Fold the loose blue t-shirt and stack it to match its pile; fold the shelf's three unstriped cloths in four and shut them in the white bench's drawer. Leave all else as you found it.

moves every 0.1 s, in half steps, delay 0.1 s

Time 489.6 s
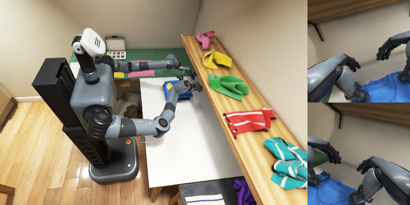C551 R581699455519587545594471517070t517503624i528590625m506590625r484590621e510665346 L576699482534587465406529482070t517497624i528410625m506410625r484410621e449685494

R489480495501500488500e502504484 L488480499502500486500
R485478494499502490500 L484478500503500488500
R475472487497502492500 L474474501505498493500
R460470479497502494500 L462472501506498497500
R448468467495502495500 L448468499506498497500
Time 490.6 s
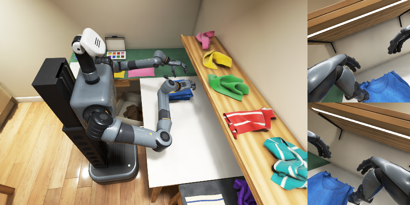C551 R560685439534586539589458516070t517503624i528590625m506590625r484590621e511667325 L553685483546586476411543483070t517497624i528410625m506410625r484410621e424687497

R451492443490502501500e496494455 L447492491506500503500
R455494440490502501500e494490451 L449494492505500505500
R456494436490502501500 L451496492505500505500
R458496432490502501500 L453494490505500505500
R461498429490502503500 L455496490
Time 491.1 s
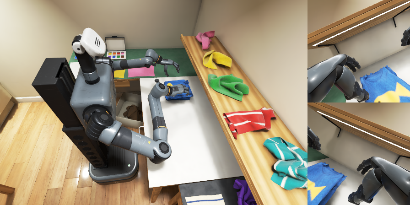C551 R546682422535588532589458517070t517503624i528590625m506590625r484590621e508666310 L539683481544588481410541484070t517497624i528410625m506410625r484410621e412685496

R465496429490502503500e483488443 L457496489504502502500
R467498429490502501500e481484443 L459496489506502503500
R469500430490502501500e475486442 L461498489505500505500
R475500438492502501500e474488448 L469498490
R480500447494502501500e477488455 L474498499502498502500e458438527
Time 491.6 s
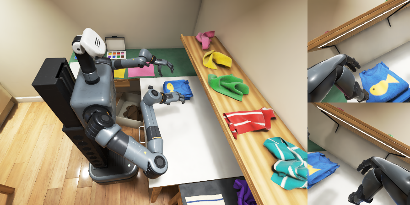C551 R537682402535590524590460519070t517503624i528590625m506590625r484590621e502663295 L527682478541590485409539486070t517497624i528410625m506410625r484410621e403684495

R484500454494502501500e477494461 L475500503504496502500e446362562
R486500464e471522474 L479498509504494500500e455344555
R487498472496500501500e448596499 L485496510e472364533
R489498472e417656532 L489498493502502500500e489376521
R492500467496502500500e390670561 L489504472500506502500e504390515
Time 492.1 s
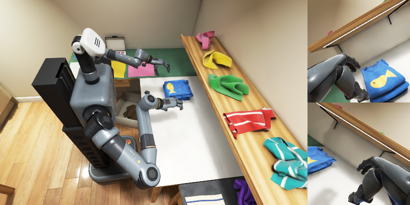C551 R533681392534592520590462521070t517503624i528590625m506590625r484590621e489681292 L522681479541590489409540484070t517497624i528410625m506410625r484410621e393648506

R493502461e361664597 L487506474500506504500e505420505
R491502459496504500500e347642630 L486502486e500446498
R494504469496504500500e393580601 L489500495e498470498
Re459524541
R502502496498502500500
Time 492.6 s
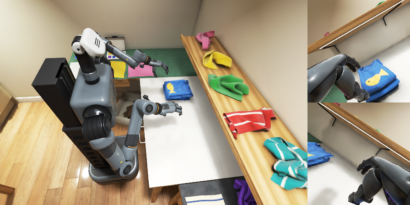C551 R531681383535592518590462520070t517503624i528590625m506590625r484590621e460709313 L519682474539591488408538488070t517497624i528410625m506410625r484410621e393634506

hold
hold
hold
hold
R500500502
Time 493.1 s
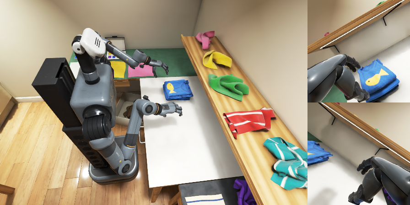C551 R531681382535592517591462520070t517503624i528590625m506590625r484590621e460709314 L519682474539591488408538488070t517497624i528410625m506410625r484410621e393634506

hold
R500500502
L500500500
hold
hold
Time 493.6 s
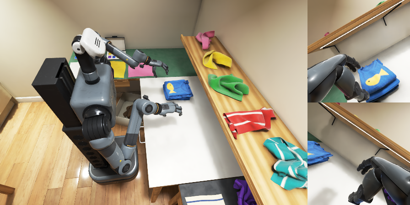C551 R531682383535592517591462520070t517503624i528590625m506590625r484590621e460709314 L519682474539591488408538487070t517497624i528410625m506410625r484410621e393634506

hold
R500494500e498494500 L500494500e500494500
R500486500e498486500 L500484500e500484500
R500478500e498478500 L500478500e500476500
R500472498e500470500 L498472498e500470500
R500464498e500464498 L500464500e500464500
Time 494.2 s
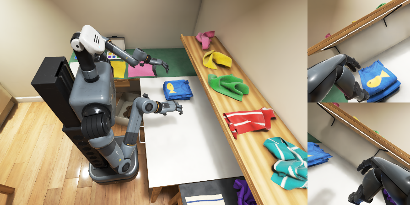C551 R531677383535592517591462520070t517503624i528590625m506590625r484590621e460705314 L519677474539591488408538487070t517497624i528410625m506410625r484410621e393630506

R500456500e502460500 L500456500e500460500
R500450500e505458505 L500450500e498456500
R500448500e507458505 L500448500e498454500
R500454500e504458502 L500454500e498456500
R500458500e502460500 L500458500e500460500
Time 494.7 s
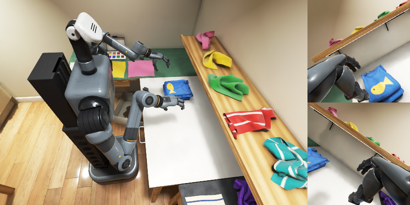C551 R531664383535592517591462520070t517503624i528590625m506590625r484590621e461693315 L519664474539591488408538487070t517497624i528410625m506410625r484410621e393618506

R500458500e500460500 L500458500e500460500
R500458500e500460500 L500458500e500458500
R500462500e496460498 L498462500e500460500
R498462500e498460498 L500462500e500460500
R498462500e498460498 L500460498e500460500
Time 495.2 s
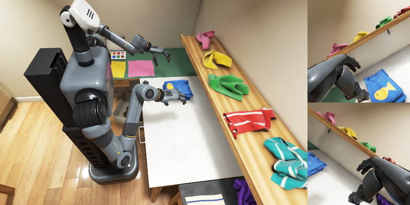C551 R531652383535592517591462520070t517503624i528590625m506590625r484590621e461682315 L519653475539591488408538487070t517497624i528410625m506410625r484410621e393606506

R500458500e500460500 L500458498e500460500
R500460500e500460500 L500460500e500460500
R500462500e498460500 L500462500e500460500
R500458500e500460500 L500460500e500460500
R500458498e500460500 L500458500e500460500
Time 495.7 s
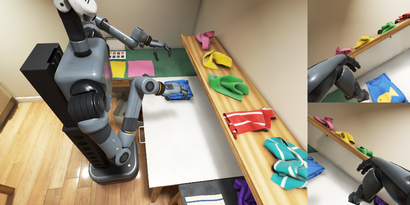C551 R531641383535592517591462520070t517503624i528590625m506590625r484590621e461670315 L519641474539591488408538488070t517497624i528410625m506410625r484410621e393595506

R500462498e498460498 L500460500e500460500
R500460500e500460500 L500460500e500460500
R500460500e500460500 L500460500e500460500
R500462500e498460500 L500462500e500462500
R500460500e500460500 L500460500e500460500
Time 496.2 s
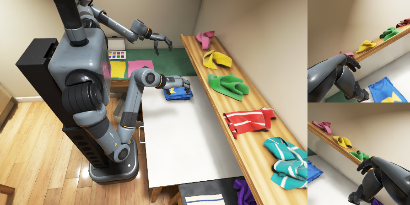C551 R531630383535592517591462520070t517503624i528590625m506590625r484590621e461659315 L519630474539591488408538488070t517497624i528410625m506410625r484410621e393584506

R500458500e502460500 L500458500e500458500
R500458500e502460500 L498458500e500458500
R500460500e500460500 L498460498e500460500
R500460500e498460500 L500462500e500462500
R500460500e498460500 L500460500e500460500
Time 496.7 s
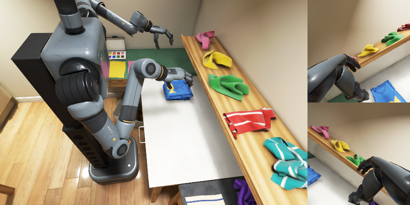C551 R531619383535592517591462520070t517503624i528590625m506590625r484590621e461648315 L519619474539591488408538488070t517497624i528410625m506410625r484410621e393573506

R500460500e498460500 L500458500e500460500
R500460500e500460500 L500458500e500460500
R500460500e500460498 L500460500e500460500
R500460500e500460498 L500460500e500460500
R500462500e496460498 L500462500e502460500
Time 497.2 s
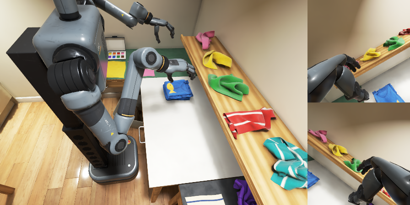C551 R531608383535592517591462520070t517503624i528590625m506590625r484590621e461637315 L519608474539591488408538487070t517497624i528410625m506410625r484410621e393561506

R500468498e491460495 L500468500e502462500
R500476498e491466493 L500476500e502468500
R500482500e495478495 L500482500e502480500
Le500492500
L500496500
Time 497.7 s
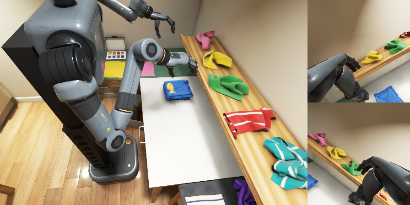C551 R531602383535592517591462520070t517503624i528590625m506590625r484590621e460629314 L519602474539591488408538488070t517497624i528410625m506410625r484410621e393554506

R500498500
hold
hold
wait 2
L502500500
L503500504500498500500
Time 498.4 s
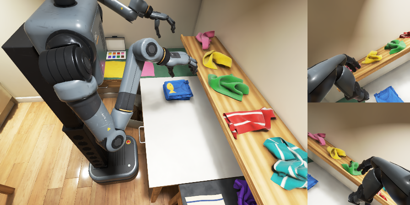C551 R531602383535592517591462520070t517503624i528590625m506590625r484590621e460629314 L519602475539591488408538487070t517497624i528410625m506410625r484410621e393554506

L505500509498496500500e502510500
L508500513498496500500e502516502
L510500515498496498500e504520500
L512502516496494498500e504524502
L516504516494494499500e509528505
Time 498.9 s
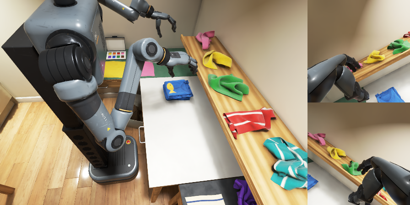C551 R531602383535592517591462520070t517503624i528590625m506590625r484590621e460629314 L521602478541590487409538483070t517497624i528410625m506410625r484410621e394559507

L518506518494494499500e512532503
R500500500 L520506517494492499500e512532503
L524508515494492499500e518536504
L527510511492494499500e520538504
L530510506490496501500e528542503
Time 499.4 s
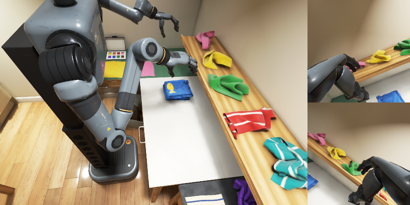C551 R531602383535592517591462520070t517503624i528590625m506590625r484590621e460629314 L528605482542589484411537474070t517497624i528410625m506410625r484410621e399568508

L534512500490498503500e532544504
L537514493490498503500e540544503
L540516485492500503500e542542503
L543514477492502503500e548540502
L546512468492504503500e554536501
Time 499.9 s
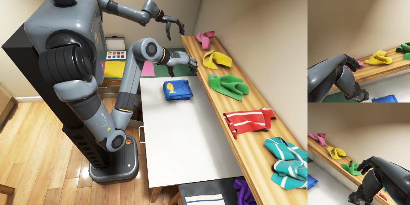C551 R531602383535592517591462520070t517503624i528590625m506590625r484590621e460629314 L538609479539588475410532471070t517497624i528410625m506410625r484410621e410579509

L550512458491508505500e565534498
L551512450493510507500e567528498
L550508440495512507500
L549504434497514506500
L547502427499516506500
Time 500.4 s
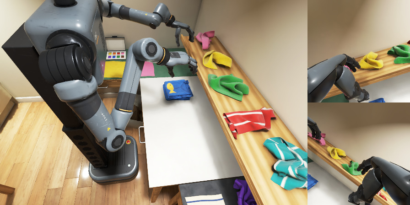C551 R531602383535592517591462520070t517503624i528590625m506590625r484590621e460629314 L552612464531589466405525479070t517497624i528410625m506410625r484410621e430586508

L544500425501518508500e580502488
L540496422503518506500e580488488
L538494422505518507500e578484486
L532492425509518507500e577480481
L527490429511518505500e571474481
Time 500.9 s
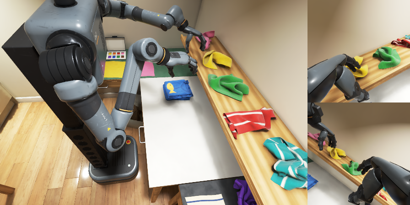C551 R531602383535592517591462520070t517503624i528590625m506590625r484590621e460629314 L563611442517592466402518497070t517497624i528410625m506410625r484410621e453584504

L525488433513518506500e567472478
L522486438516518504500e563466478
L517486444516516504500e557458479
L514486451516514504500e551460478
L513486457516512502500e547462476
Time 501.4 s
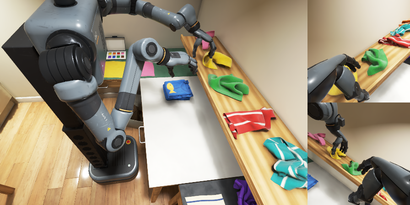C551 R531602383535592517591462520070t517503624i528590625m506590625r484590621e460629314 L569608426508597478402512515070t517497624i528410625m506410625r484410621e470574498

L511486463516512502500e539460479
L510486471516510502500e535462478
L507486477516508500500e529464481
L506486481514506500500e524466483
L506488487512506501500e518476484
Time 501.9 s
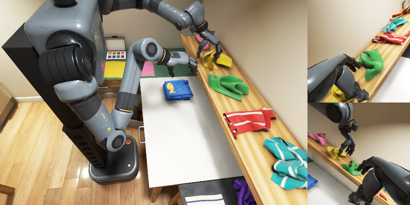C551 R531602383535592517591462520070t517503624i528590625m506590625r484590621e460630314 L571605419505600492403507525070t517497624i528410625m506410625r484410621e479564492

Re496496498 L505490491510504499500e514478488
L503494492508502499500e513480490
Re504504502 L501496494504502500500e507490493
L502494498502502500500e504492497
Re495494495
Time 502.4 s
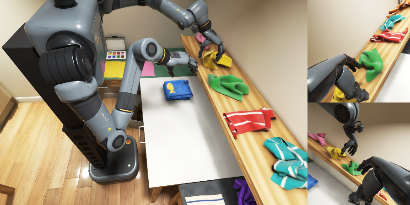C551 R531601383535592517591462520070t517503624i528590625m506590625r484590621e460630314 L572603417505600498404505528070t517497624i528410625m506410625r484410621e482560490

hold
hold
hold
R515500496498496502500t500503500i500499500m500497500r500498500 L502502498t500499500i500501500m500503500r500503500
R530500490498492502500t500509500i499493500m500492500r501493500 L504504499t500493500i499507500m500508500r501508500
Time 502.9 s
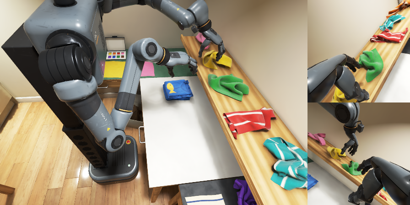C551 R532602382534593517590463521069t517504624i527590625m506590625r484590621e461629314 L572603417505600499404505528070t517496624i528410625m506410625r484410621e482559490

R538500487498490502500t500512500i499490500m500488500r501489500 L508506499t500490500i499511500m500512500r501512500
R542498485498488504500t500512500i499490500m500488500r501489500 L508508497t500490500i499510500m500512500r501512500
R546498486496486503500t500509500i499490500m500495500r501490500 L508508497t500491500i499510500m500505500r500505500
R548500486496486503500t500502500i500495500m500495500r500495500 L508506499500500502500t500492500i500505500m500505500r500505500
R550498484496486503500t500502500i500495500r500497500 L508506499t500498500i500504500
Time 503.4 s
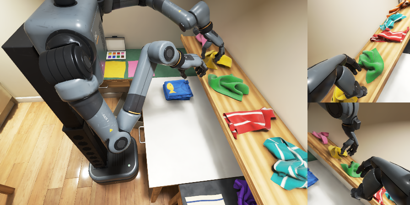C551 R544602379529594517588467533042t517518624i526576625m506577625r485576621e467626312 L574605416504600498404504528043t517483624i526424625m506423625r485423621e483560488

R555498483495486505500t500502500m500498500 L508508497t500497500
R557500483497484506500t501514498i499491498m500496499 L509510495502502500500t500494499i500505499m500503499
R558500485498482504500t500501500i500498500m500499500 L510508497t500498500i500501500m500501500
R560498485496482503500i500502500 L510508497
R560498485495484505500 L510510497500500502500t500502500m500499500
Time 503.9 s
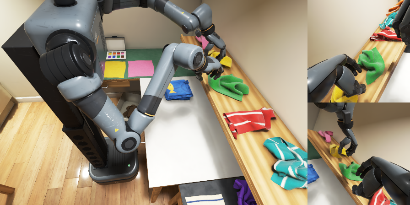C551 R560602375521596517583473548033t517522623i526572625m506573624r485575621e478620311 L577607416504600499404504529036t517479624i526427625m506426625r485426621e485561486

R560498487495482505500m500501500 L510510497
R560500489495482505500 L510508497500502500500
R562500490495482505500 L510510497
R560500491495482505500 L510510497
R559500493494480503500 L510510497500500502500
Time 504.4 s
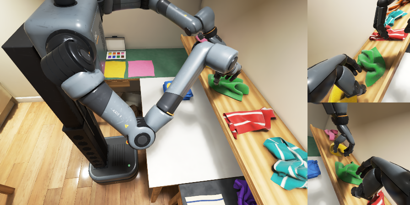C551 R577602372512598515575481563038t517520624i526574625m506574624r485575621e491611311 L580610415503600499405503530038t517480624i526426625m506426624r485426621e487563484

R557502493492480503500 L510510497
R555510497492480503500 L510510497
R553518499492478503500 L510508497502502500500
R551522498492478503500 L508508497
R549526498492480503500 L508508497
